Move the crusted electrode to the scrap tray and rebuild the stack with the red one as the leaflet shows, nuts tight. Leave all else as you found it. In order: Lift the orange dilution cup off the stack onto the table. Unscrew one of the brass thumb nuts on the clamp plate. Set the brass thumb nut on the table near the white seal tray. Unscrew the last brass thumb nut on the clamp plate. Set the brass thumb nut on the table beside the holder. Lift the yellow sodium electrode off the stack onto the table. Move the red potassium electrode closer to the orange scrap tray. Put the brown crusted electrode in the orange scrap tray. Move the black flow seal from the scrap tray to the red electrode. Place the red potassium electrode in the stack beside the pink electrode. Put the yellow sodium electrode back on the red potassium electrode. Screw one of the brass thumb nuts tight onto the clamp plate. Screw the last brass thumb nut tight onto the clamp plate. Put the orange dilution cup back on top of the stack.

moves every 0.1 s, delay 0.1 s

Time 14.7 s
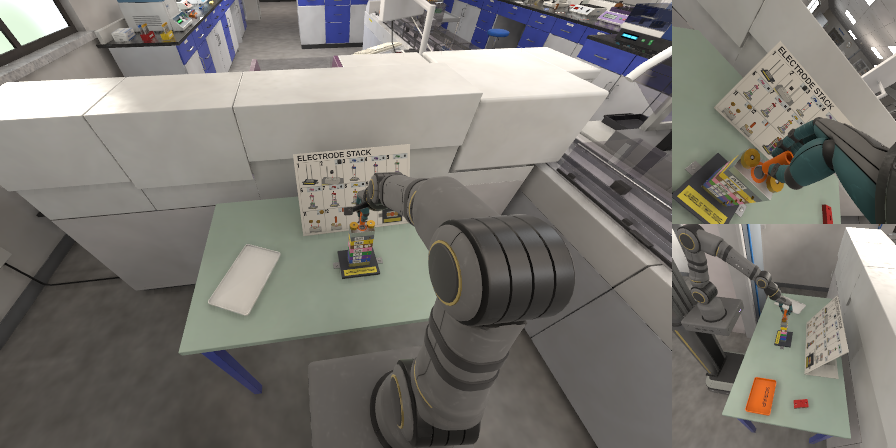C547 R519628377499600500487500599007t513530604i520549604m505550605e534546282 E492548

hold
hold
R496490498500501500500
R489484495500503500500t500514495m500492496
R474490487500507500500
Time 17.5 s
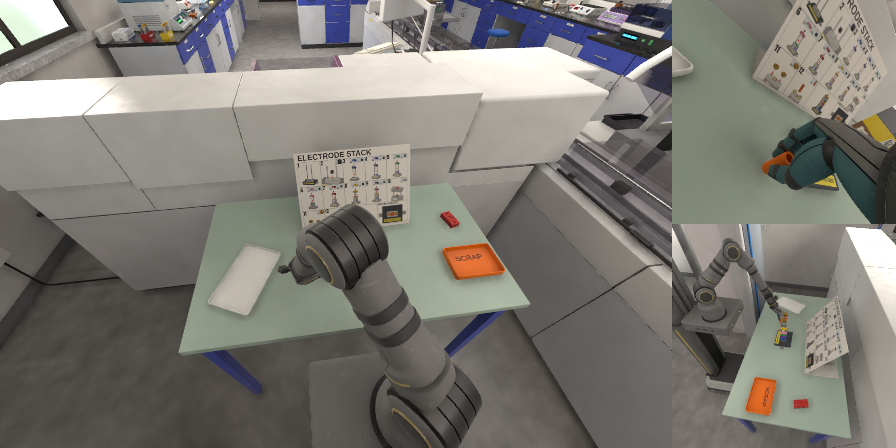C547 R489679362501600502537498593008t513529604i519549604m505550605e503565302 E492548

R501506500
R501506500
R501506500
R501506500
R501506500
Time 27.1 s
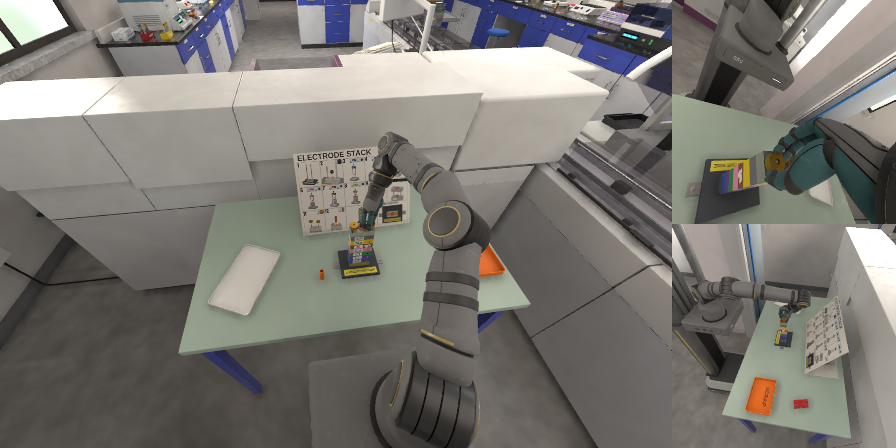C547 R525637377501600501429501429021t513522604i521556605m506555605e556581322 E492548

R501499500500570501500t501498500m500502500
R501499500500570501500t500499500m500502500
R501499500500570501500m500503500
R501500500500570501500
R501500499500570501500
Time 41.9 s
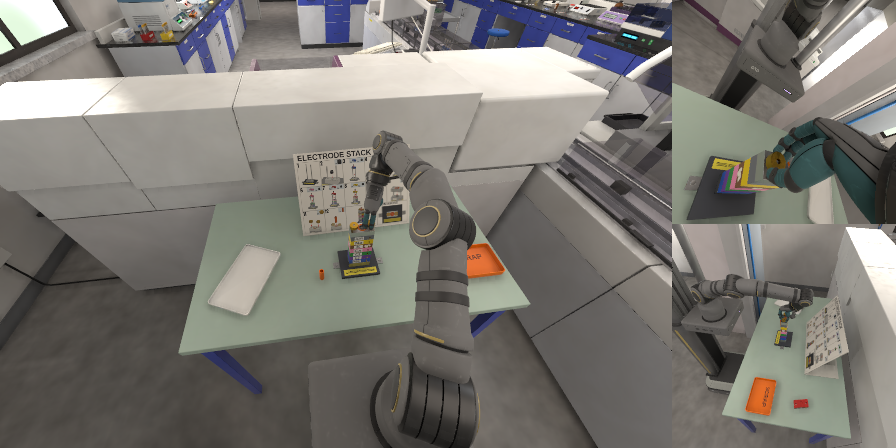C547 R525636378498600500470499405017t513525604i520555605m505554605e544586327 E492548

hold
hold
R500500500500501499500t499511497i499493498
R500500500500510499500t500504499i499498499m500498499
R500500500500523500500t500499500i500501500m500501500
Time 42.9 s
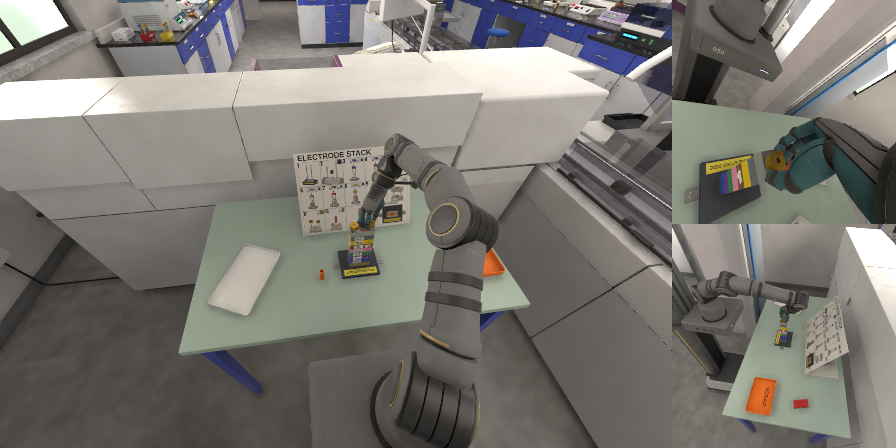C547 R525637378500600500418500443023t512521604i521557605m505556605e556574317 E492548

R501499500500570501500m500502500
R502500500500569501500
R502500499500569500500
R502500499500569500500
R502500499500569500500
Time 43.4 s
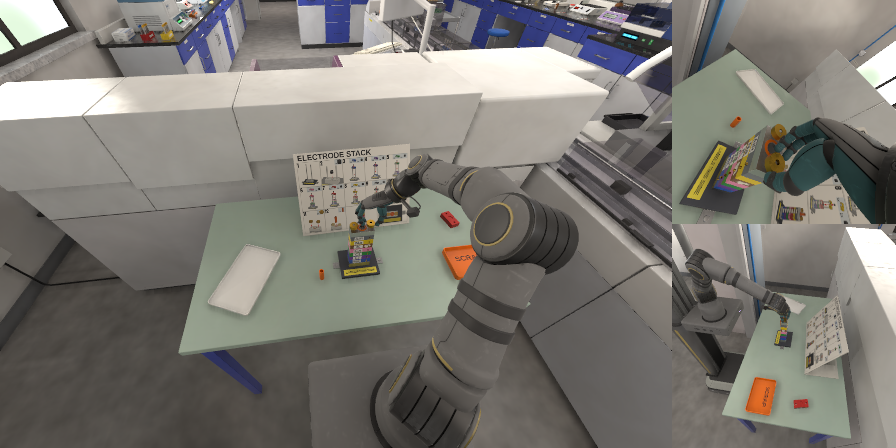C547 R525637378500600500405500531027t513519604i521559605m505559605e557559301 E492548

R502500499500562500500
R501500499501553500500i499500500
R501500499501546499500
R500500500501541499500
R499499500500537500500
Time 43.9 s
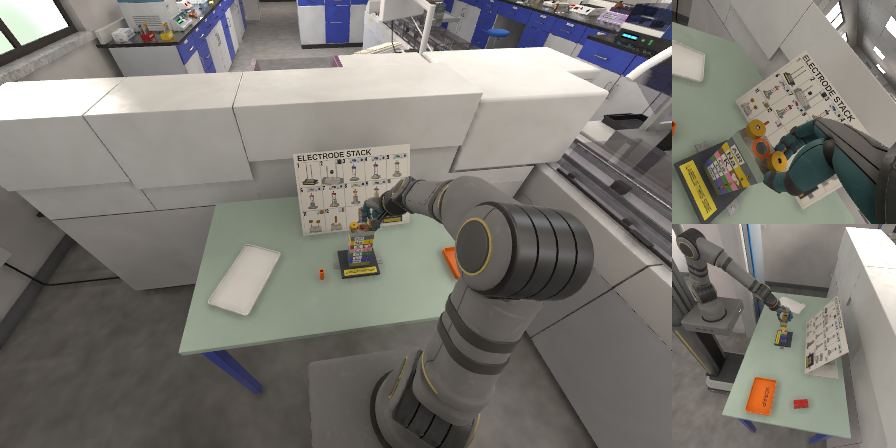C547 R526637377500600500471501596027t513520604i520559605m505559605e539548287 E492548

R499498501500534500500
R500498501500534500500
R501499501500538499500m501500500
R501499501501545499500
R501498501501552498500
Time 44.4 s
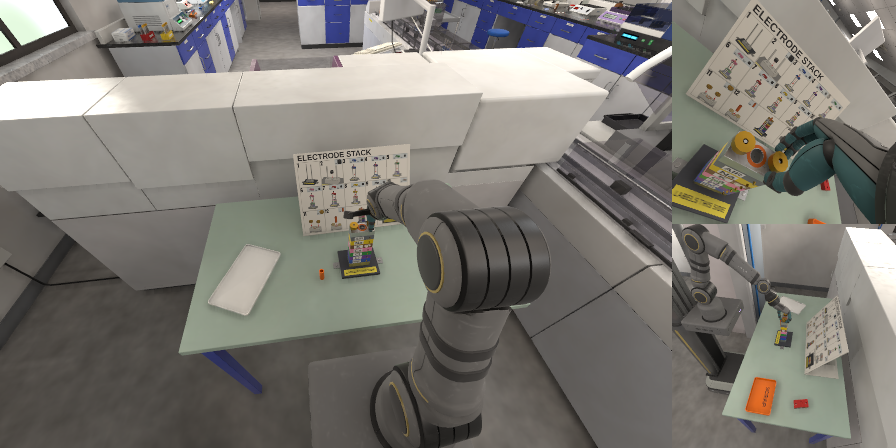C547 R526637377499600499518501598027t513519604i520559605m505559605e531547286 E492548

R501498502501560498500
R501498502500565498500
R500500501500569498500
R500500500500569499500
R499501499499569499500
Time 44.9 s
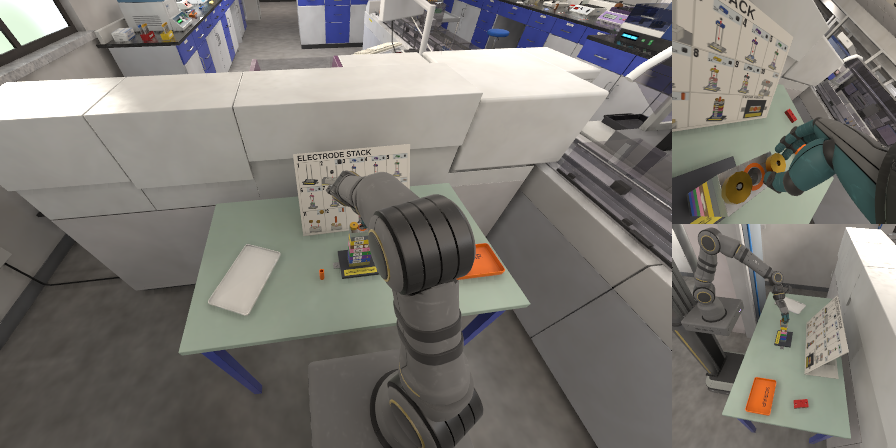C547 R526636377500600500592500540027t513519604i520559605m506559605e517555298 E492548

R499501499499569500500
R499501499499569500500
R499501500499569500500
R499501500499569500500
R499501500499564501500
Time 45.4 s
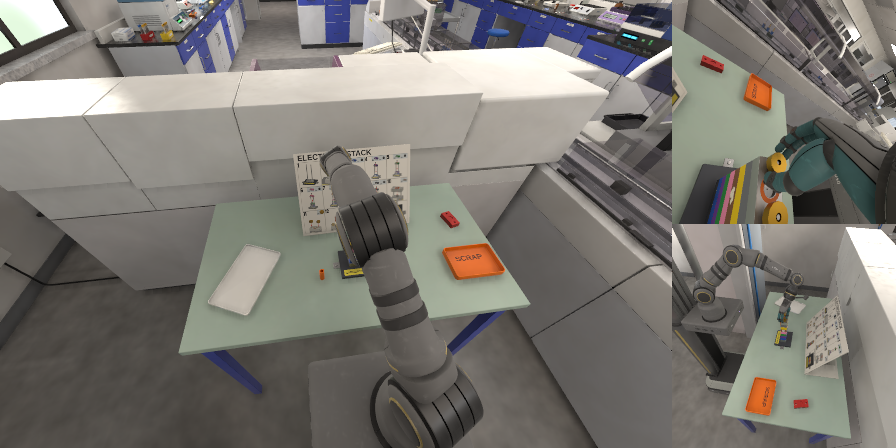C547 R526636377501600501587500451027t513519604i520559605m506559605e513569313 E492548

R500500500498544501500
R501500499
hold
hold
hold
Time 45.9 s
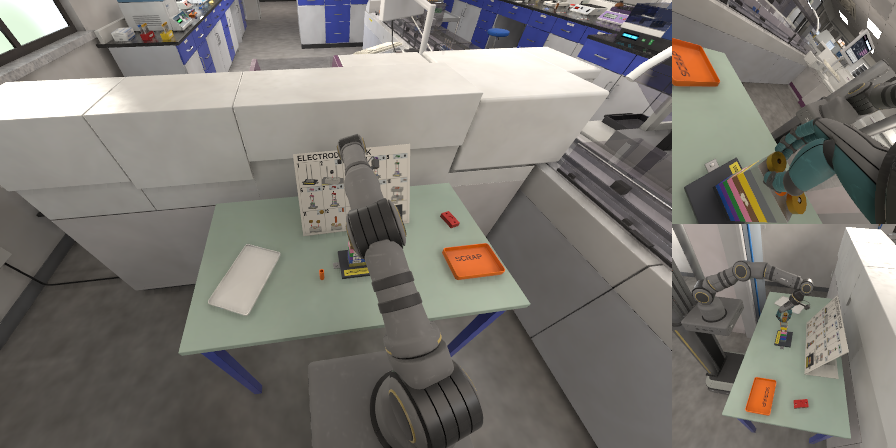C547 R525637377500600499545499411027t513519604i520559605m506559605e517580322 E492548

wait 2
R500499500501499500500t500505500i500495500m500495500
R500499500501497500500
R501499500501491500500i500495500m500495500
R501500500501482500500t499500500i500499500m499500500
R501500500501467500500t500506499i500497499m499498499
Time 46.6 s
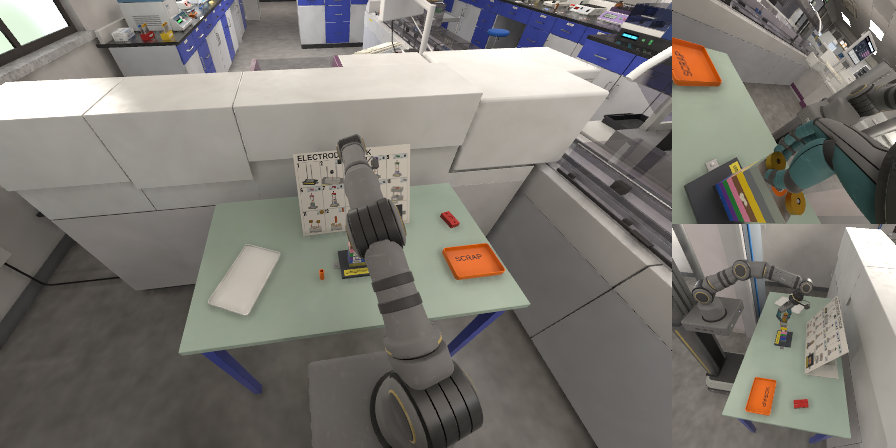C547 R525637377500600500548500412020t513523605i520556606m506555605e517579322 E492548

R501500500500451500500t501512497i499494498m500495498
R501499500500439500500t501514496i499493498m500493497e493460464
R501499499500433500500
R501499500500431500500t500514495i499493498m500493497
R501499500500430500500t499514496
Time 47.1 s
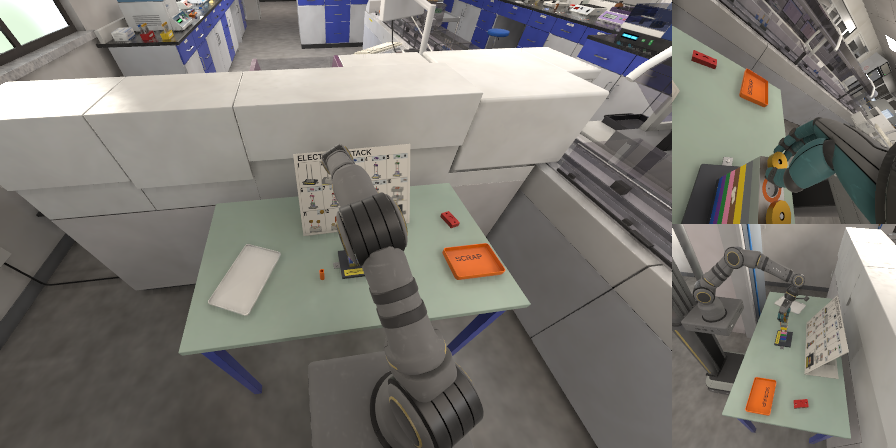C547 R526637377499600500596501473017t514524604i520554605m505554605e514562306 E492548

R501499500500430499500m500493498
R502498500500431500500
R501499500500431500500
R501499500500431500500
R501499500500438500500
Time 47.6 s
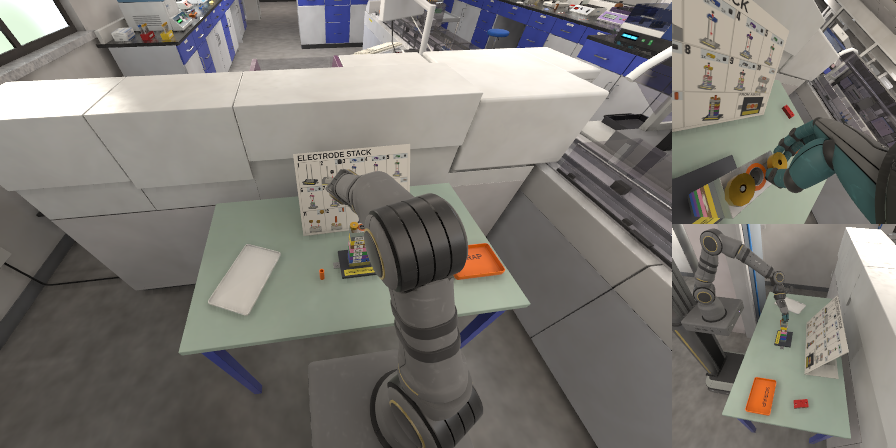C547 R526637377500600499579501562017t513524604i520554605m505554605e522551292 E492548

R501499500500449500500
R501499501500459501500
R501499501500464501500
R502499501500466501500
R502499501501466500500t499510497i500495499m500494498
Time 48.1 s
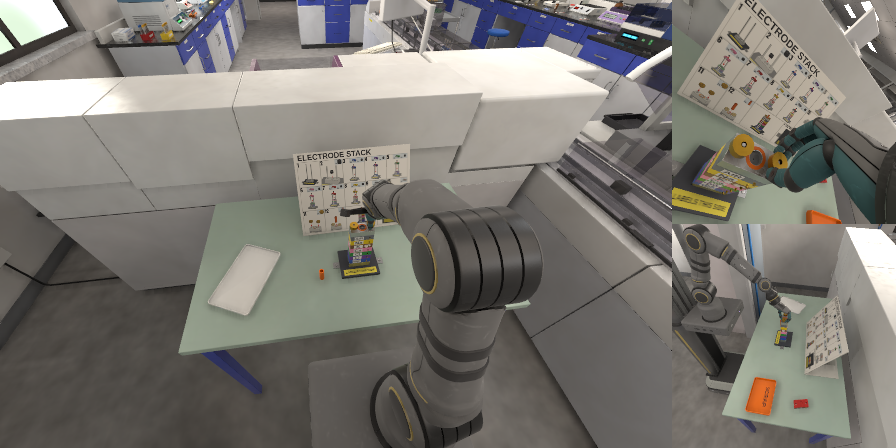C547 R526637377500600499509501600017t513525604i520554605m505554605e533547286 E492548

R502499501501466500500
R501499502500465501500t499512496m500493497
R501500502500457501500t500513496i499493498m499492497
R500499502500446501500e538513523
R500499502500436502500t500514496
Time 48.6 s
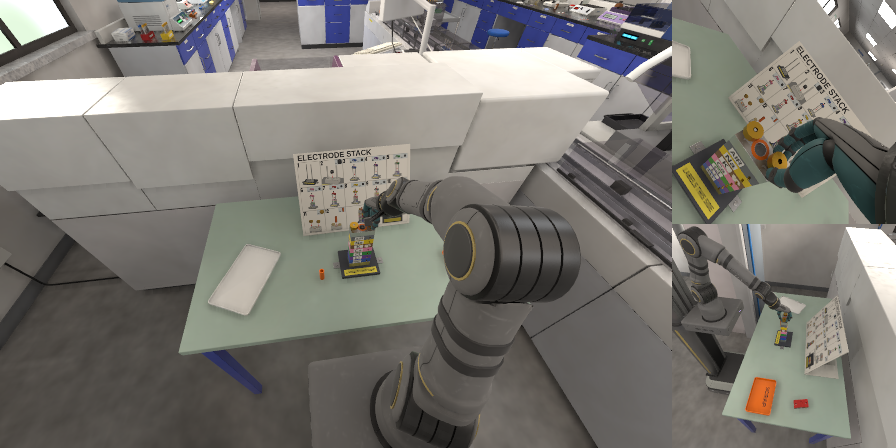C547 R526637377502600499455502589017t514524604i520554605m505554605e544549290 E492548

R500498502500432502500
R500498502500430502500
R500499502500430501500
R500499502499431500500
R500499501499431500500
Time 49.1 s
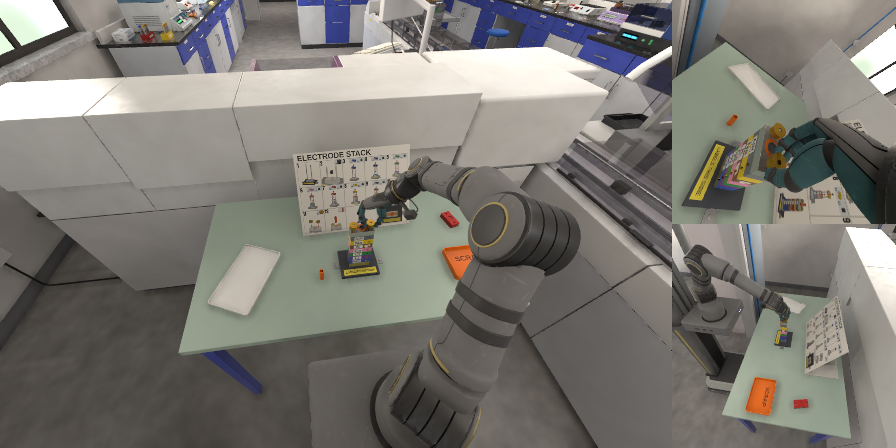C547 R525637378501600501400500509017t515523605i520553605m505553605e557563307 E492548

R500499501499431500500t497515495i499495498m500494497
R500499501499431500500
R500499500499431499500
R499499500500432499500
R499499499499448499500
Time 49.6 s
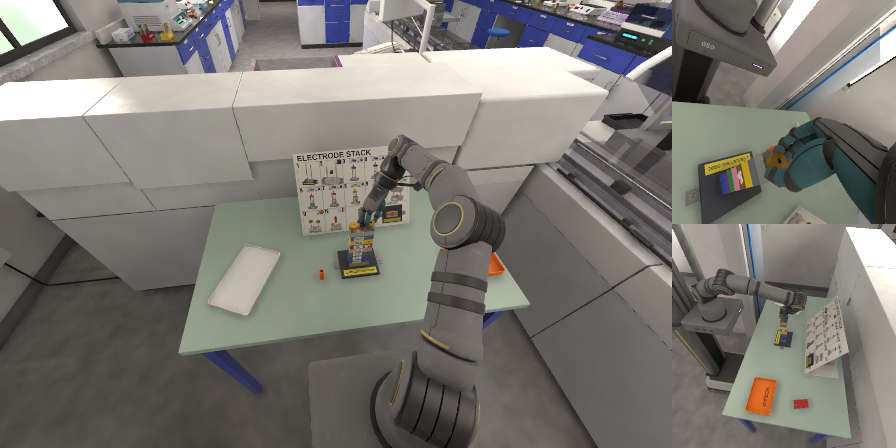C547 R525637378499600501440501420017t514525604i521555605m505554605e548582324 E492548

R499499500499470499500
hold
hold
hold
R500500500500500500500
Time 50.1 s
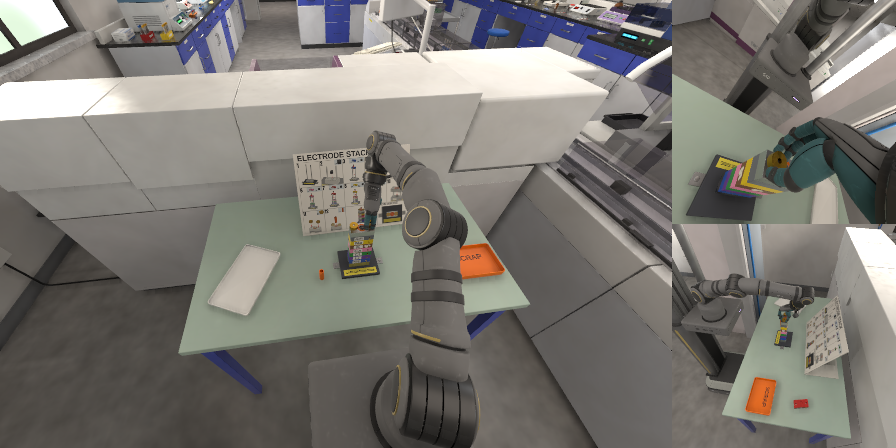C547 R525637378499600501473501404017t514525604i521555605m505554605e543585327 E492548

Rt496513496i498493498m500492497
hold
hold
hold
R499499500499506499500t498507498i500496499m500496498
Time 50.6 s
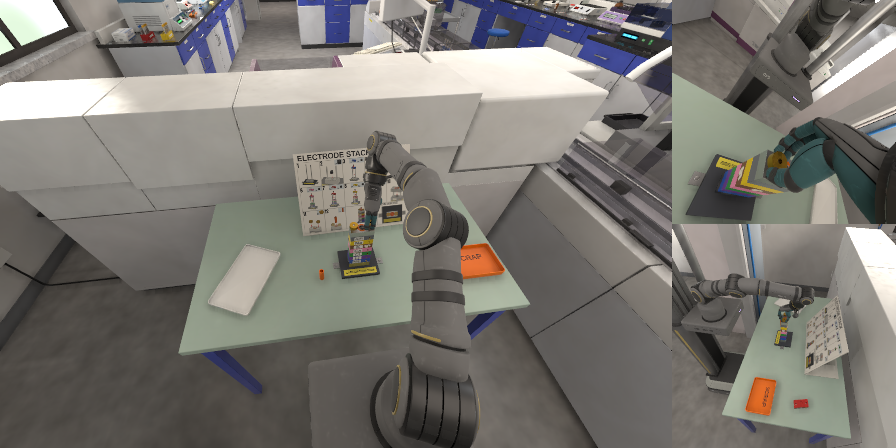C547 R525637378498600501473501404017t513525604i520555605m505554605e544585327 E492548

R499499500499517498500t501500500i501500500m500499500
R499499500499533498500t500499500i500501500m500501500
R500499500500549499500t500499500i499502500m500501500
R501500500499559500500t499498500i499502500m500502500
R501499500499564500500i500502500m500503500
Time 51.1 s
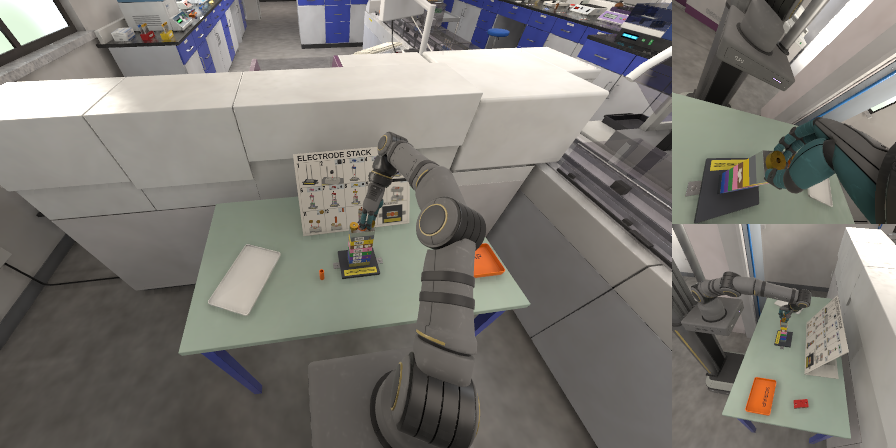C547 R525637378500600501437501422021t513523604i520557605m505556605e549581324 E492548

R502499500499566500500t500498500
R502499500500566500500i500500499
R502500499500566501500i500499500
R502500499500566501500m500501500
R502500499500566501500i500500501
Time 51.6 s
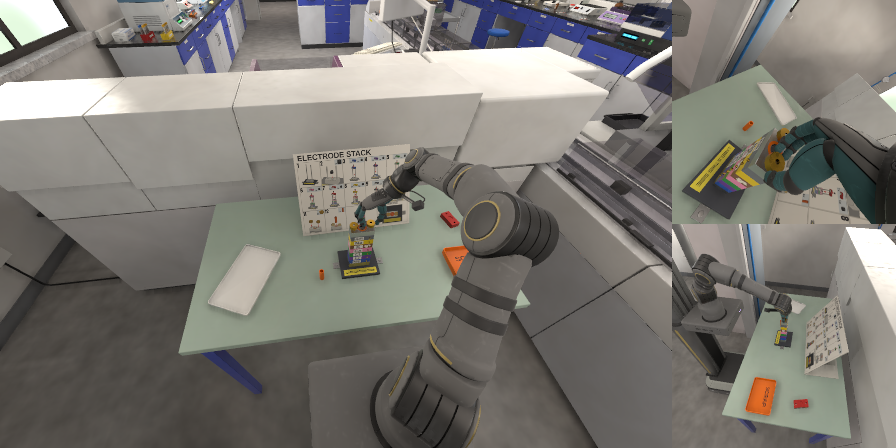C547 R525637378501600500401501517025t513520604i520558605m505559605e556561304 E492548

R502500499500566500500
R502500499500565500500
R501500499500563500500i500501500
R502500499500558500500
R501500500500549500500t500499500
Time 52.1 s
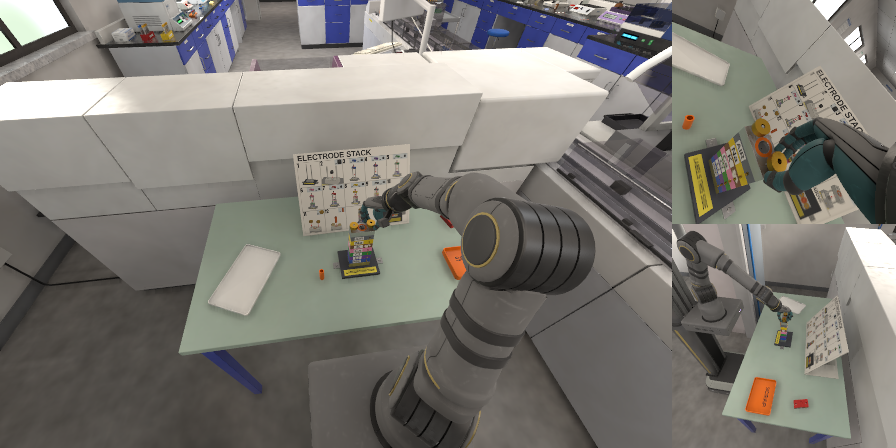C547 R526637377501600499449501586026t513520604i520558606m505559605e546550291 E492548

R500499500501541500500
R499499501501536500500
R499498501500535500500
R499499501500537500500
R501498501500538499500
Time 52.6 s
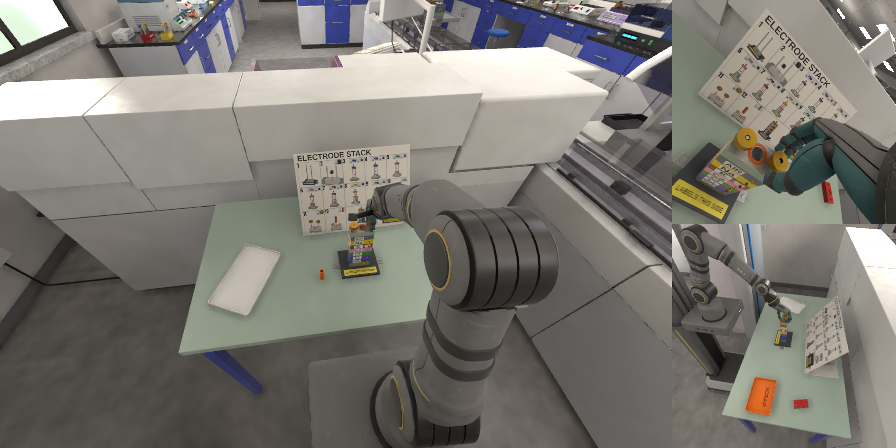C547 R526637377499600499507502600027t513519604i520559605m505559605e534547286 E492548

R501498501501542498500
R502498502500550498500
R501499502501559498500
R501500501500564498500
R500500500500565499500
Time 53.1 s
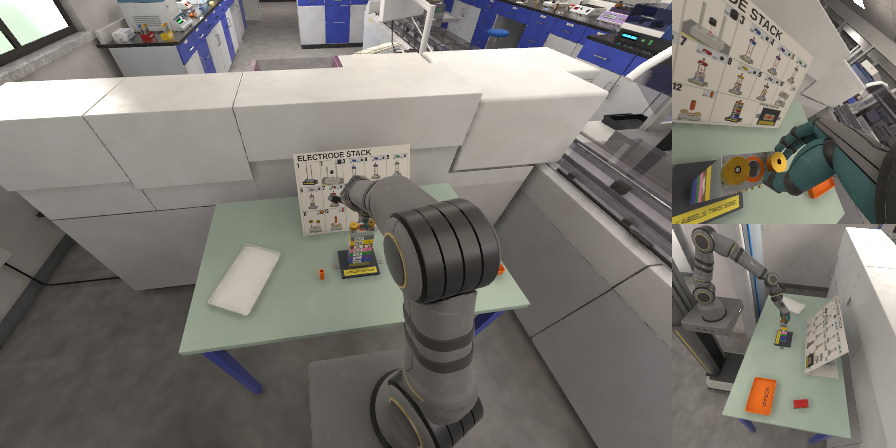C547 R526637377499600500577501563027t513519604i520559605m505559605e522551292 E492548

R499500500500565499500
R499500500499566499500
R499500500499566499500
R499501500499565500500
R499501500499565500500
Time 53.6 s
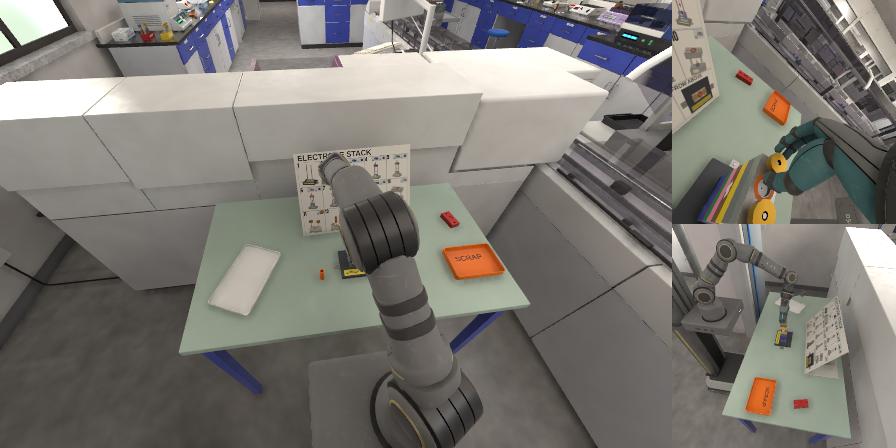C547 R526636377500600501596500471027t513519604i520559605m505559605e513565308 E492548

R500501500499558500500
R500500500499539500500
hold
hold
R501500499500501501500
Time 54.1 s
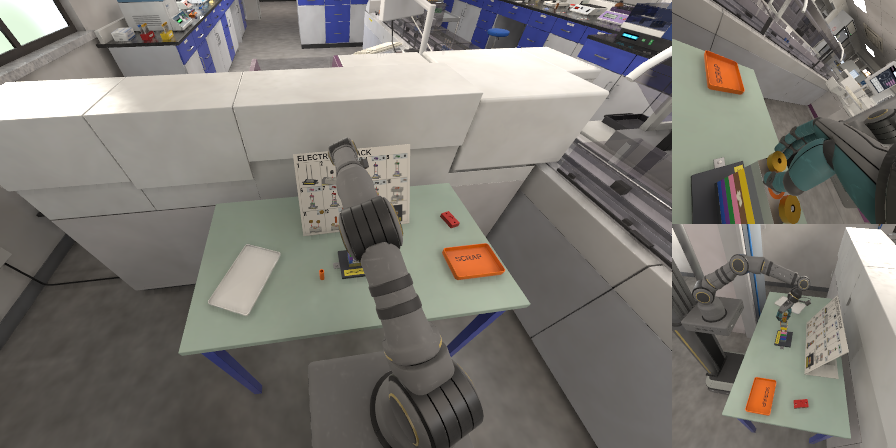C547 R525636377500600500567500426027t513519604i520559605m505559605e514575318 E492548

hold
R501500500
Rt500504500i500495500m500496500
R501500500500497500500t500505500i500494500m500495500
R501500500499493500500m500495500
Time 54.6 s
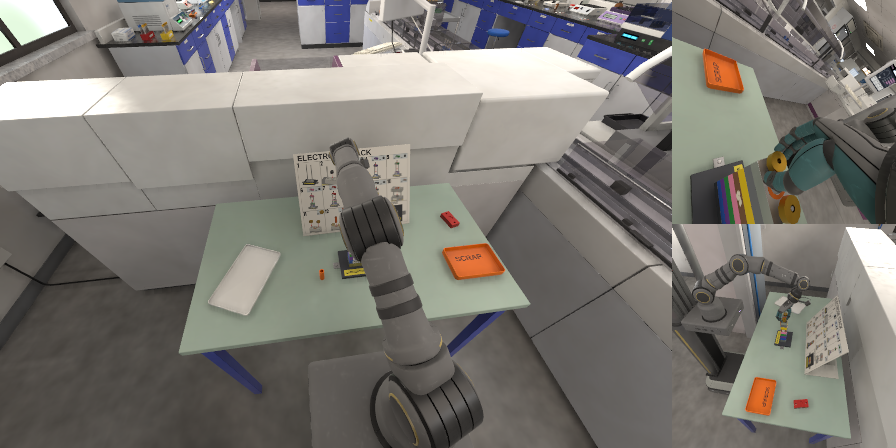C547 R525637377500600500568500426022t513522604i520556606m505556605e514575318 E492548

R501499500499485500500t500501500i500499500m500499500
R501499500500475500500t500506498i499497498m500498498
R501499500500459500500t501512497i499494498m500496498
R501499500500446500500t501514496i499492498m500495498
R501499500500437500500i499492498m500494498
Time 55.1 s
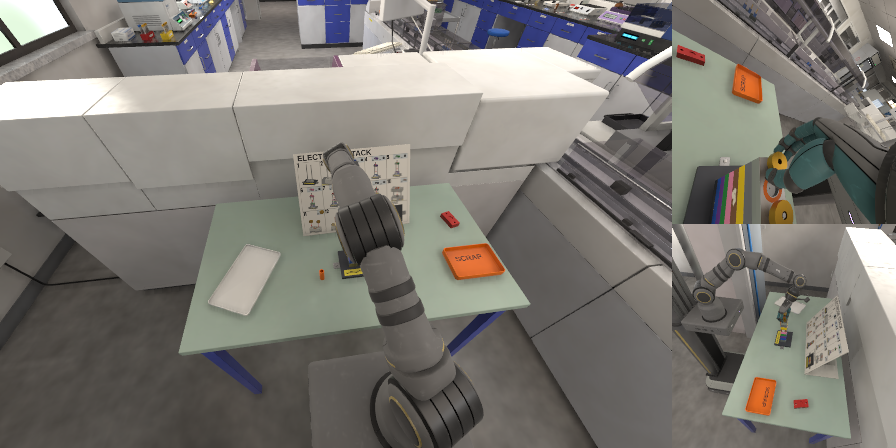C547 R526637377500600500589500454018t513524604i520555605m505554604e513570314 E492548

R502499500500435500500t501514496i499491498
R501499500500435500500
R501499500500435500500
R501499500500435500500
R501499500500435501500
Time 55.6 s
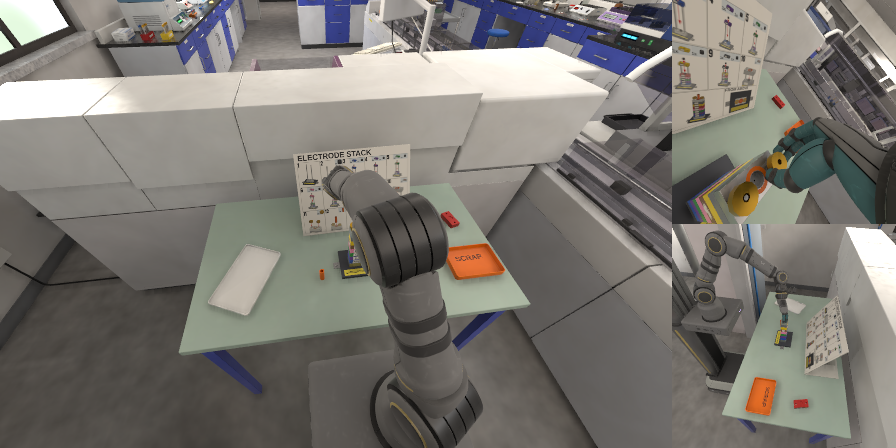C547 R526637377500600499588500547017t513524604i520554606m506553604e517554296 E492548

R501500500500437501500
R501500500500441501500
R501500500501449501500
R501500501501458500500
R501500501501464500500
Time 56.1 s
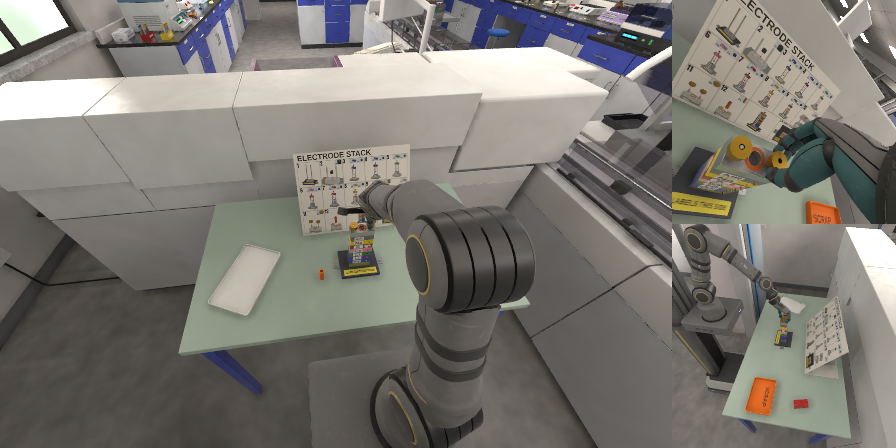C547 R526637377500600499520501598017t513525604i521555606m506554605e529548286 E492548

R501500501500467500500
R501500501499466501500
R501500501499464501500
R500499502499462502500e531507512
R500499502500455502500
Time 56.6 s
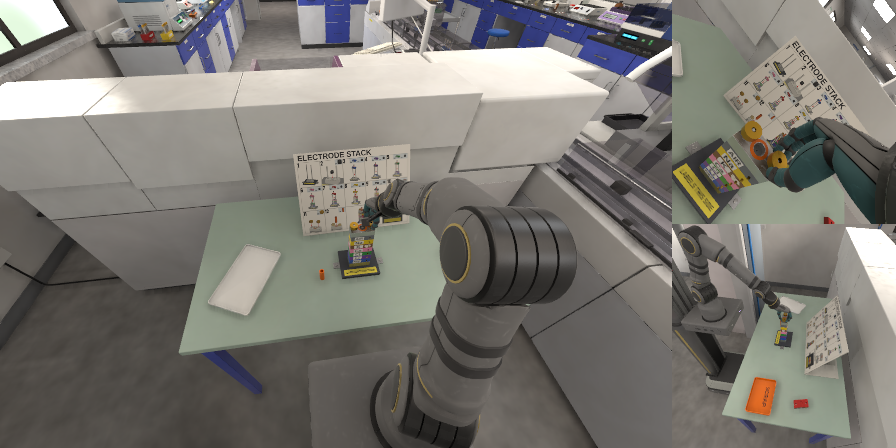C547 R526637377502600500468501595017t514525604i521555606m506554605e538548287 E492548

R500499502500447502500
R499499502500439502500
R499499502499436502500
R500499501499435502500
R500499501499435502500
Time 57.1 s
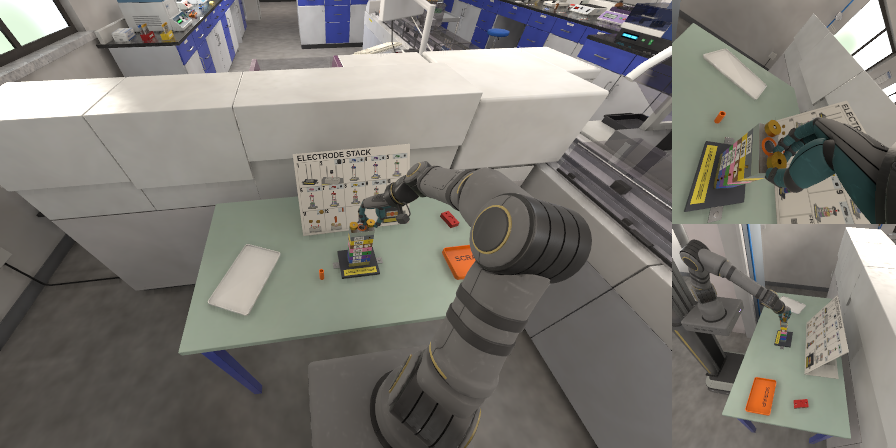C547 R526636378502600501408501540017t514524604i521554606m506553604e553555297 E492548

R500500501499435501500
R500500500499435501500
R500500500499435500500
R500500500499435500500
R500500500499435500500
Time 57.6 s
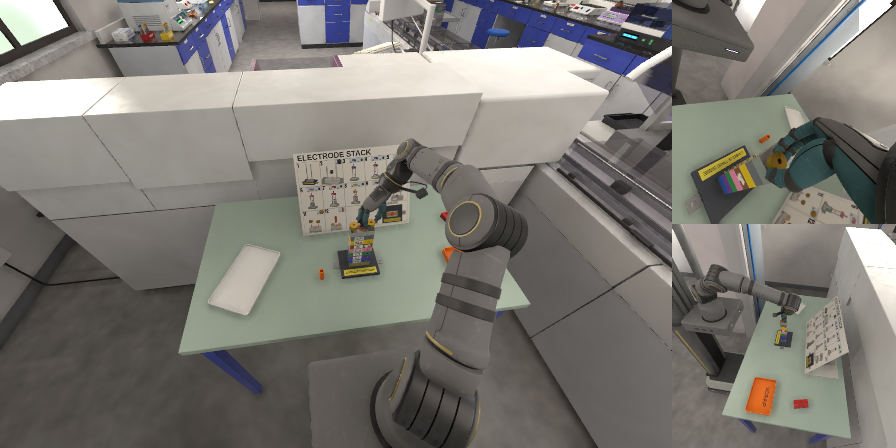C547 R526636378500600501415501447017t513524604i521554606m506553604e556572316 E492548

R500500500499435499500i498491497m499496499
R500500499499450499500
R500500499499472499500
R500500500499490500500
Rt501513496
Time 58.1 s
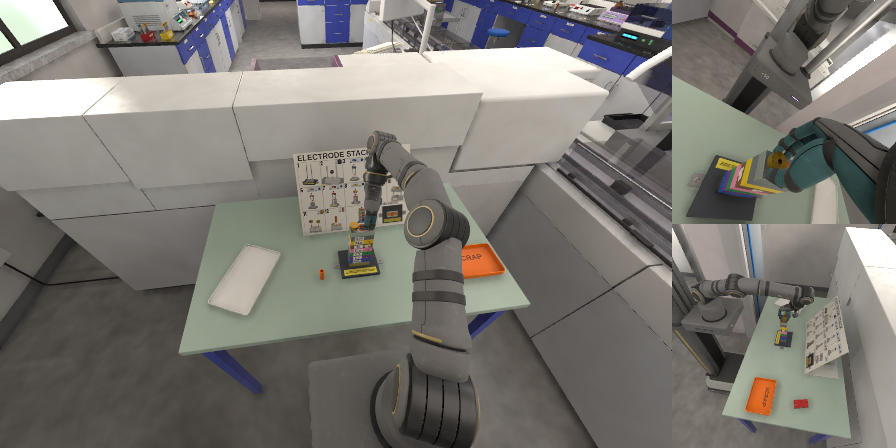C547 R526636377500600501472501404017t513525604i520555606m505553605e545585326 E492548

Rt501509498i499493498m501498500
hold
R500499500m500497499
R500498500
R500497500
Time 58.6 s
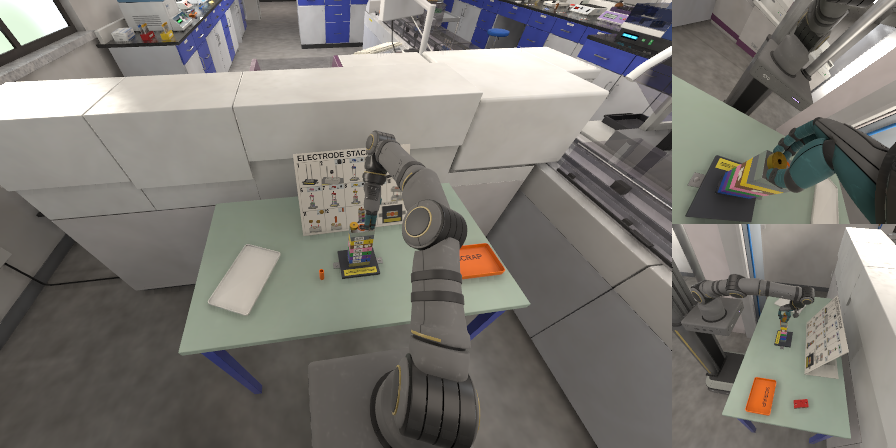C547 R525636377499600500473500404017t512524604i520555606m505554605e544585327 E492548

R500496500
R500495500
R501494500
R501493500
R501493500
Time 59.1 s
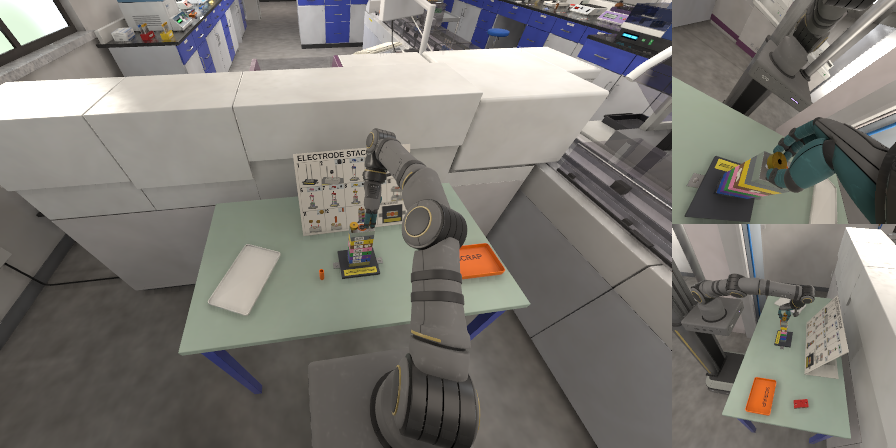C547 R525634377499600500473500404017t512524604i520555606m505554605e544585327 E492548

R500494499e492493499
R500494499e486491498
R500494500e486492498
hold
hold
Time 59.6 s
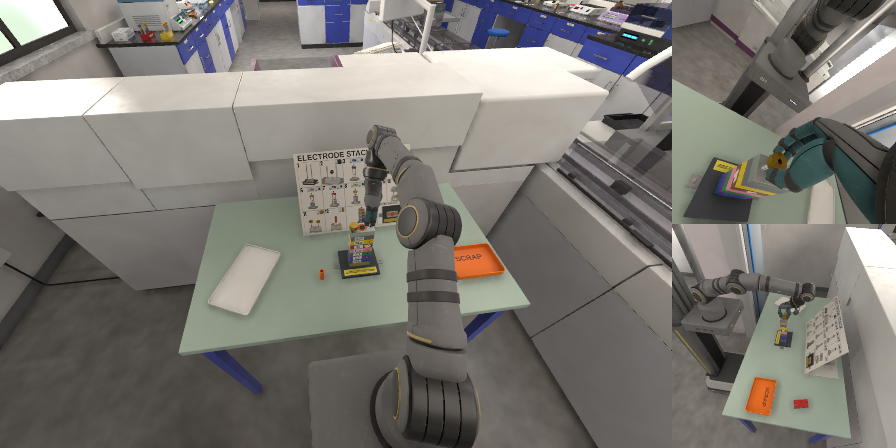C547 R525632377499600500473500404017t512524604i520554606m505554605e540583326 E492548

R501499500
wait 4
R500500499t502510497m500498499
hold
hold
hold
